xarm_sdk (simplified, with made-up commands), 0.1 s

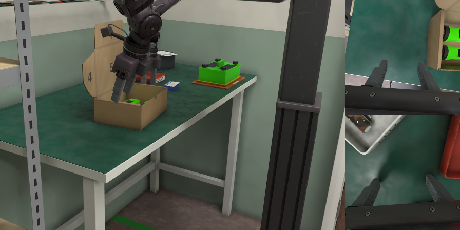R 491 -306 18, 0 0 -100, 1 -100 0, 86. L 335 227 145, 34 -8 -94, -1 -100 8, 56. Base. Camera -151 1157 458, 32 -89 -33, -93 -36 4
right.set_servo_cartesian([491.1, -305.9, 18.0, 180.0, -0.1, 0.8])
right.set_gripper_position(662)
left.set_servo_cartesian([334.9, 226.5, 144.9, 175.2, -19.7, 0.9])
left.set_gripper_position(432)
base.move(0.0, 0.0, 0.0)

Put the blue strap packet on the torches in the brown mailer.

right.set_servo_cartesian([475.7, -310.4, 37.4, 180.0, -0.1, 1.0])
left.set_servo_cartesian([334.8, 226.5, 145.0, 175.1, -19.8, 0.9])
